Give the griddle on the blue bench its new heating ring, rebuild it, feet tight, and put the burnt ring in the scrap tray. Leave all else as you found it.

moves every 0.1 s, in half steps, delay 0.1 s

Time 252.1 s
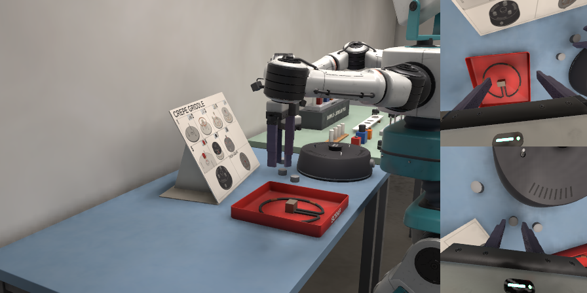C515 R553619640500600500549500413045e618529671 L543597575500600500545500589128e535532500

R501500502
hold
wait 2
R501520502
R501538504
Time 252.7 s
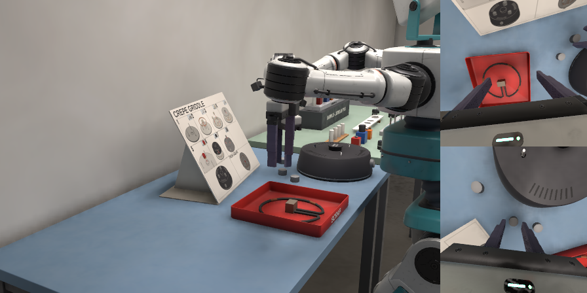C515 R554619640500600500549500413045e618529671 L543597575500600500545500589128e535532500

R501538502
R500526500500502500460
R500516500500502500460
R500508500500500500460
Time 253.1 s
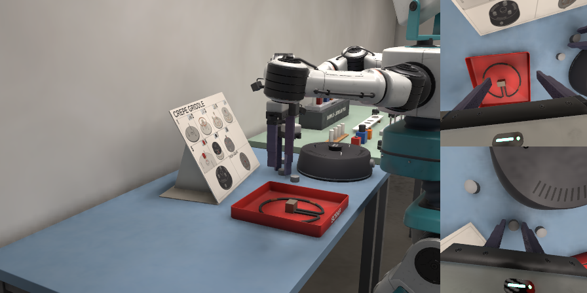C515 R554627640500600500549500413045e617533670 L543597575500600500545500589128e535532500

hold
R500500500500500500471
hold
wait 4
R500478500500482500500
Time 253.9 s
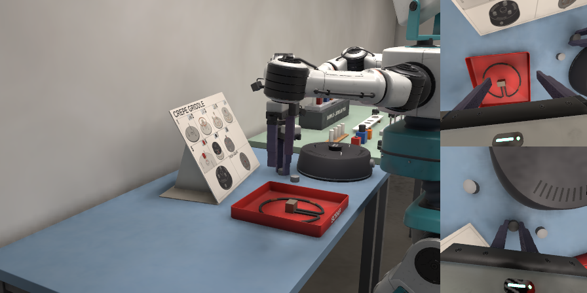C515 R554627640500600500549500413029e617534670 L543597575500600500545500589128e535532500

R500456500500462500500
R500442500500444500500
R500438500500428500500
R500436500500422500500
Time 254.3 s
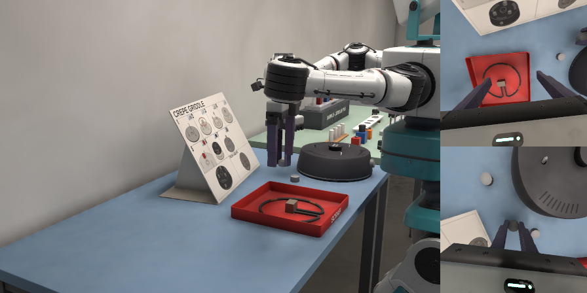C515 R554618640500600500574500433029e619530671 L543597575500600500545500589128e535532500

R500434500499420498500
R506430504499410498500
R516428509500400500500e520468514
R535444522500398500500e533472529
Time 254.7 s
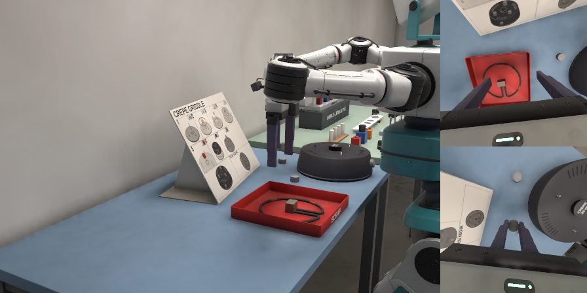C515 R555603641500600500600500492029e621525673 L543597575501600500545500589128e535532500

R553464533499398498500
R564484539499396498500
R570496544499396498500
R572502543499396498500
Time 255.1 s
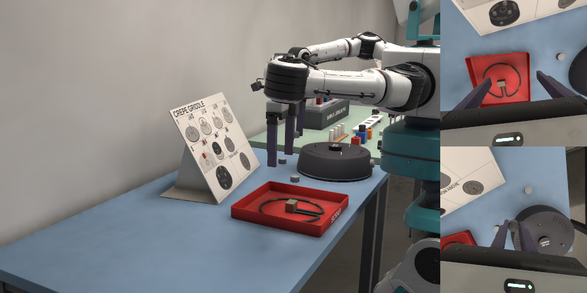C515 R566596648499600500576501565029e631521682 L543597575501600500545500589128e535532500

R570506544502396499500e566510545
R567518541502396499500e561508536
R558528535501404497500
R534532520499440498500
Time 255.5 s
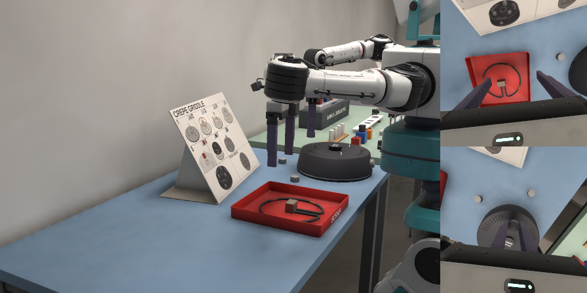C515 R581599657499600500509500600029e646524693 L543597575501600500545500589128e535532500

R511532507 L500500500
R500520500
hold
R500500500
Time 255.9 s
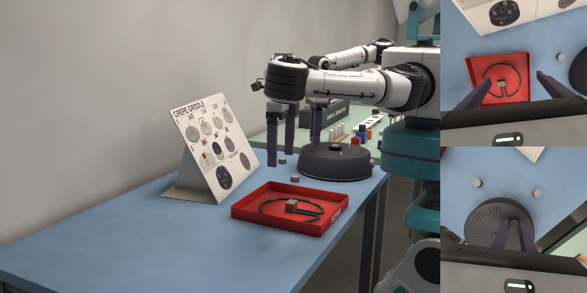C515 R584604659500600500492500600029e650527695 L543597575500600500545500589128e535532500

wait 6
R502502499
R501506497
R501510497
R500512500
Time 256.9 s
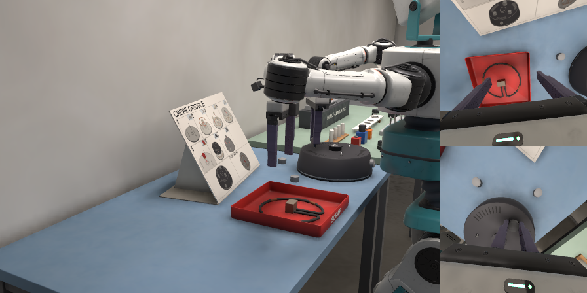C515 R584605659500600500492500600029e650527695 L543597575500600500545500589128e535532500

R500514500
R500514500
R500508500
hold
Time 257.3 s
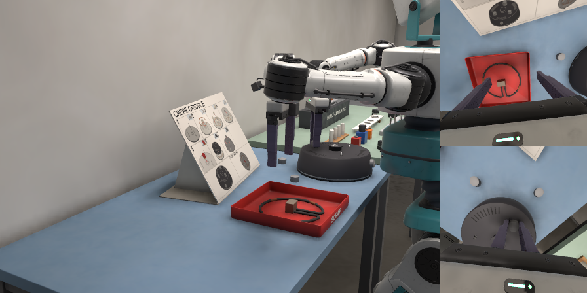C515 R584607659500600500492500600029e649529695 L543597575500600500545500589128e535532500

hold
R499504498500550500500
R499504498500600500500
R499504498500618500500e497490497
R499504498500618500500
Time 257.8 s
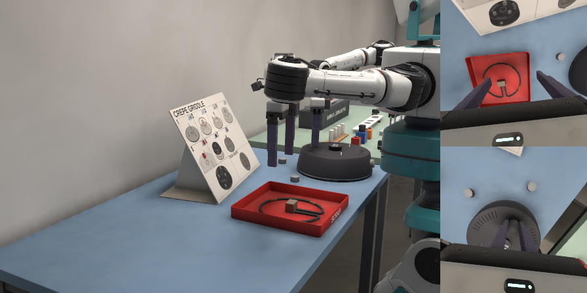C515 R584607659500600500528500596029e649529695 L543597575500600500545500589128e535532500

R499504498500620500500
R499504498500622500500
R499504498500620500500
R499504496500620500500e497488497
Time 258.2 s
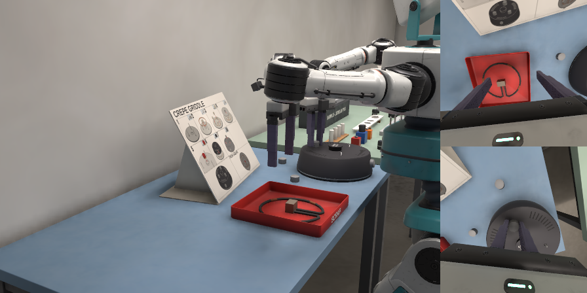C515 R584607659500600500592500538029e649527695 L543597575500600500545500589128e535532500

R499504496500622500500
R499504496500620500500
R497504497500620500500
R497504497500620500500e496486495
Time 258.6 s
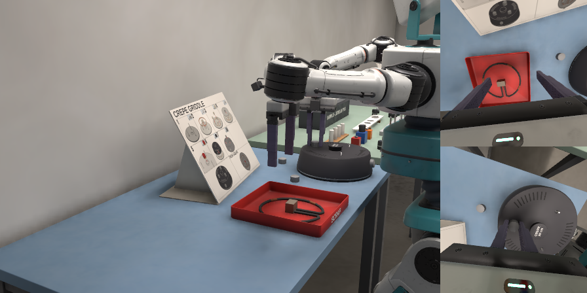C515 R584607659500600500588500452029e649525694 L543597575500600500545500589128e535532500

R497504497498622501500
R497504497501622502500
R497504497501620502500
R497504499499620503500e499488496
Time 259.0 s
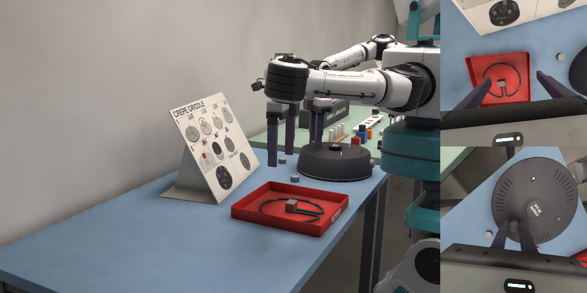C515 R585607659500600500517500401029e649523694 L543597575500600500545500589128e535532500

R496504499501620502500
R496504499500620500500
R496504499500622500500
R496504499500622500500e498484494
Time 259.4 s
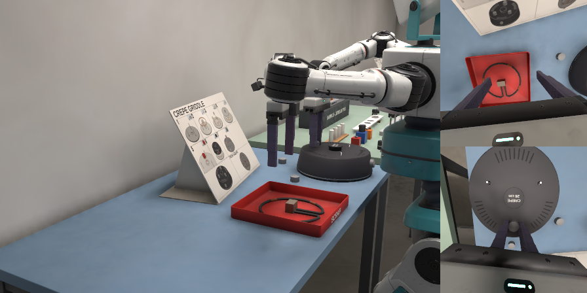C515 R585607659500600500434500425029e648520693 L543597575500600500545500589128e535532500

R498504501500620500500
R498504501500620500500
R498504501500622500500
R498504501500614500510
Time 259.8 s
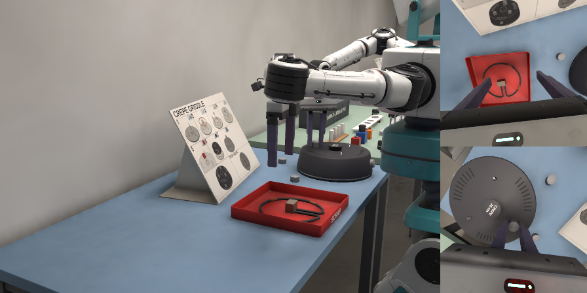C515 R584607659500600500400500505029e648517692 L543597575500600500545500589128e535532500

R498504501500570500500
R498504501500526500500
hold
hold
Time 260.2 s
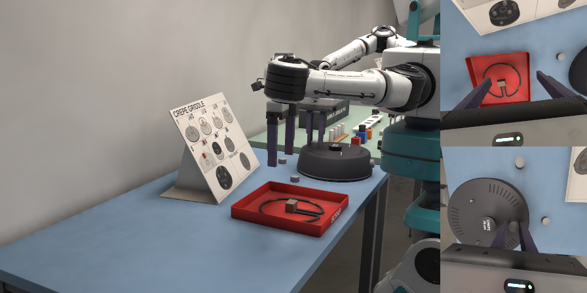C515 R584607659500600500417500556029e648516691 L543597575500600500545500589128e535532500

hold
hold
hold
R500500500500450500500e500498500
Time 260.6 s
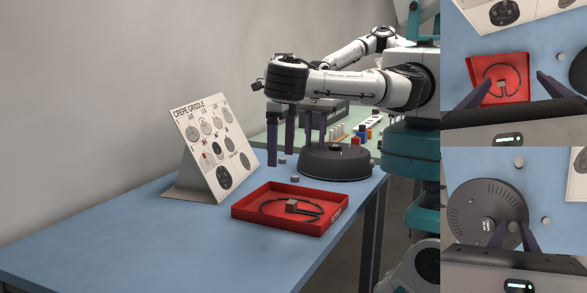C515 R584608659500600500417500556039e647516691 L543597575500600500545500589128e535532500

R500500500500400500500
R500500500500382500500
R500500500500382500500
R500500500501380502500
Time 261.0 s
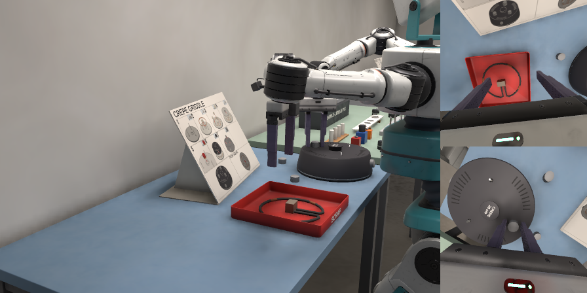C515 R584608659500600500401500490039e648517692 L543597575500600500545500589128e535532500

R500500500501380502500
R500500500500380500500e501506502
R500500500500380500500
R500500500500382500500
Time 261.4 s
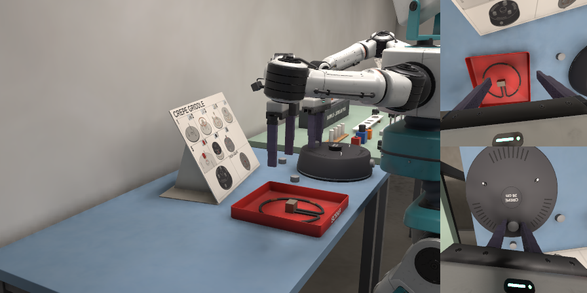C515 R584608659500600500446500416039e648520693 L543597575500600500545500589128e535532500

R500500500500382500500
R500500500500380500500
R500500500500380500500e503506503
R500500500500380500500
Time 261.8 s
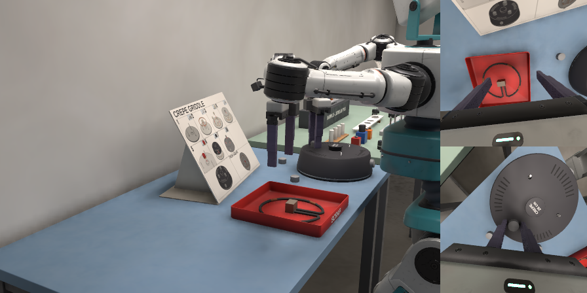C515 R584608659500600500532500405039e648523694 L543597575500600500545500589128e535532500

R500500500500382500500
R500502500500382500500
R500500500500380500500
R500500500500380500500e500502500
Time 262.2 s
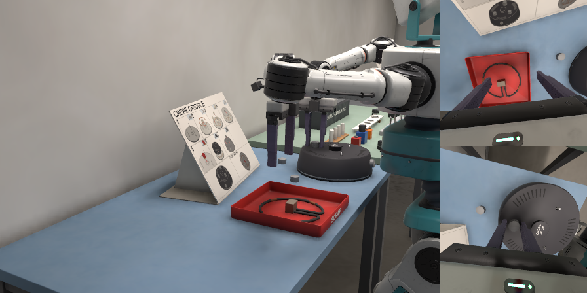C515 R584608659500600500594500466039e649526694 L543597575500600500545500589128e535532500

R500500500500380500500
R500500500500380500500
R500500500500382500500
R500500500502382499500
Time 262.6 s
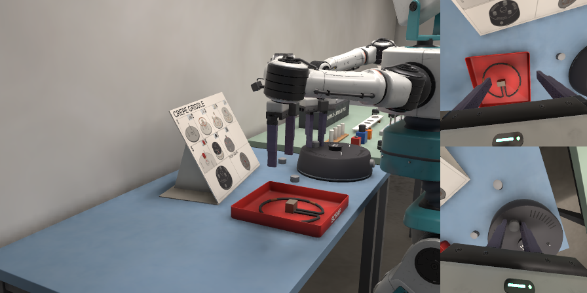C515 R584608659499600500585501553039e649527695 L543597575500600500545500589128e535532500

R500500500502380499500e498506501
R500500500500380500500
R500500500500390500461
R500502500500432500500
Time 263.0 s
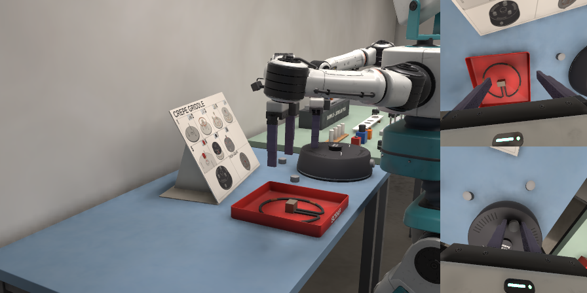C515 R584608659500600500513500599039e649529695 L543597575500600500545500589128e535531500

R500500500
hold
hold
hold
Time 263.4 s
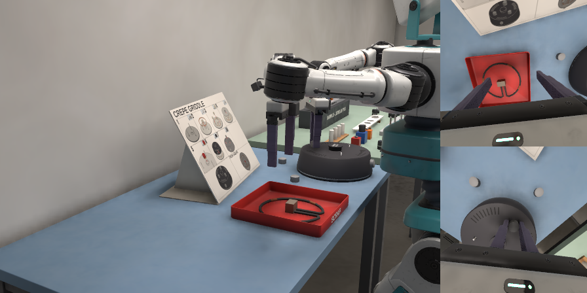C515 R584608659500600500493500600029e649530695 L543597575500600500545500589128e535532500

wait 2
R500500500500548500500e497490497
R500500500500598500500
R499500498500618500500
R501500497500620500500
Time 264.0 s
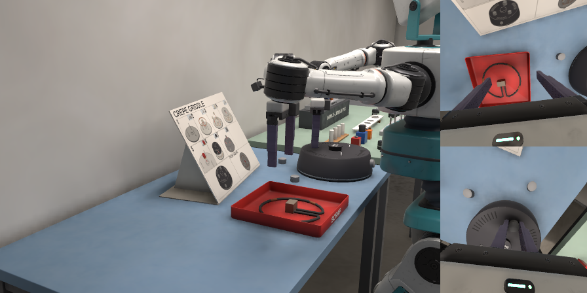C515 R584608659500600500529500596029e649529695 L543597575500600500545500589128e535532500

R501500497500620500500e497490497
R499500498500620500500
R499500498500618500500
R499500496500618500500e497488497
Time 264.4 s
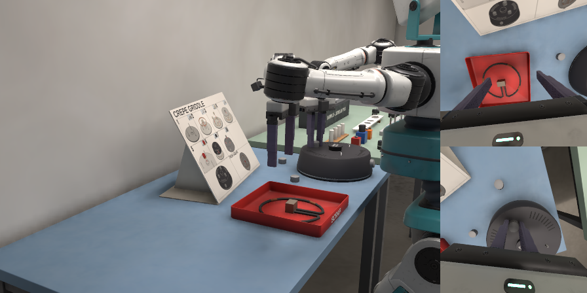C515 R584608659500600500593500537029e649527695 L543597575500600500545500589128e535532500

R499500496500620500500
R499500496498620501500
R499500496498620501500e496488495
R497500497500620500500
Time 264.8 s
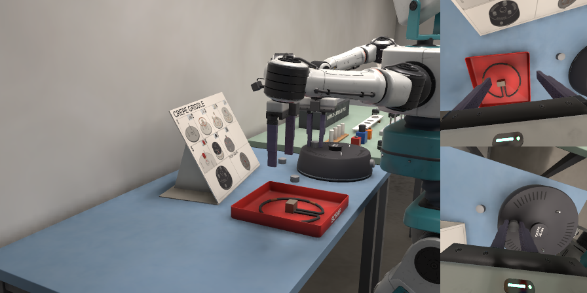C515 R584608659500600500587500451029e649525694 L543597575500600500545500589128e535531500

R497500497500620500500
R497500497498618501500
R497500497499618503500
R496500499501620502500e499486496
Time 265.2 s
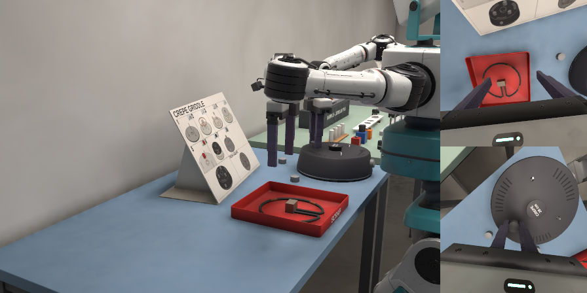C515 R585608659501600500516500401029e649523694 L543597575500600500545500589128e535532500

R496500499501620502500
R496500499501620502500
R496500499501620502500e498484494
R496500499501620502500
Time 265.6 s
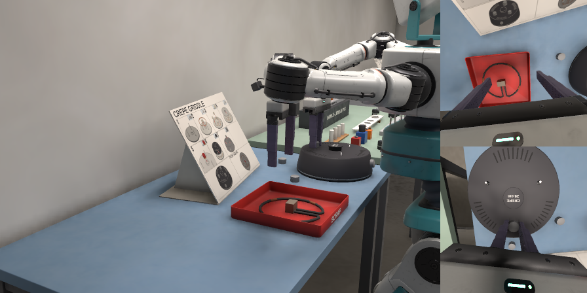C515 R585608659500600500432500426029e648521693 L543597575500600500545500589128e535532500

R496500501500620500500
R498500501500620500500
R498500501500618500500e495480491
R498500501502610499510
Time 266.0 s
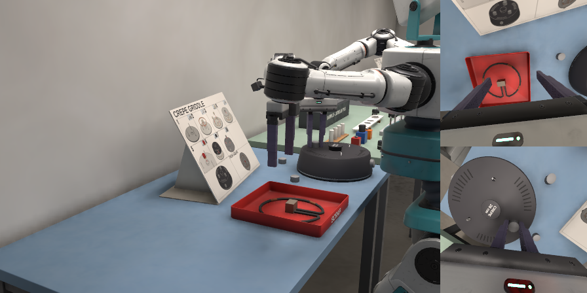C515 R584608659500600500400500507029e648518692 L543597575500600500545500589128e535532500

R498500501502570499509
R498500501500526500500
hold
R500500500
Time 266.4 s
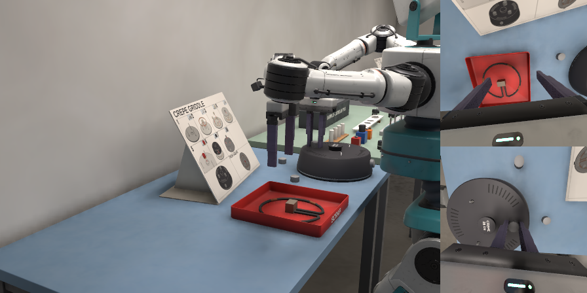C515 R584608659500600500418500557032e647515691 L543597575500600500545500589128e535532500

hold
hold
hold
R500500500500450500500
R500500500500400500500
